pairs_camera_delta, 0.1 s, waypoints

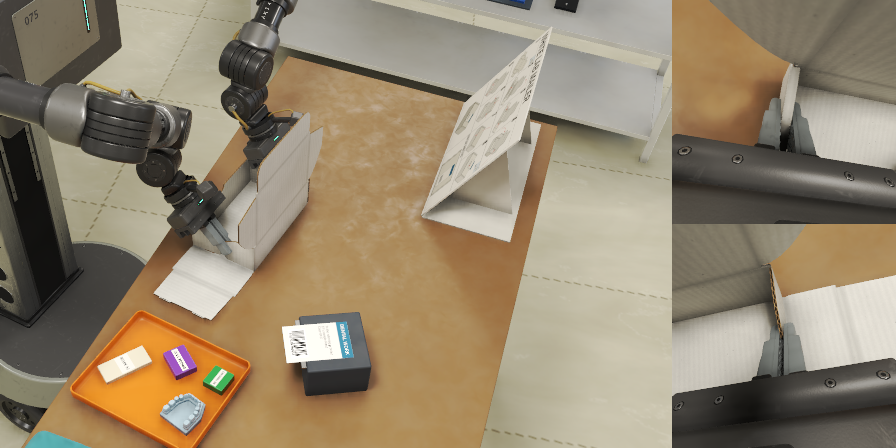R -212 44 1629, 55 76 36, -44 62 -65, 3. L -97 -89 1760, 40 79 47, -47 62 -63, 9. Base. Camera 2067, 7 -70 -71

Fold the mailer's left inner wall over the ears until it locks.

R: position x=+1 y=+1 z=+1 rotation rx=+0.1 ry=-0.1 rz=-0.1 grip=-3 | L: position x=-2 y=+1 z=-1 rotation rx=+0.1 ry=+0.3 rz=+0.5 grip=-4 | base forward=+0 left=+0 turn_left=+0.0
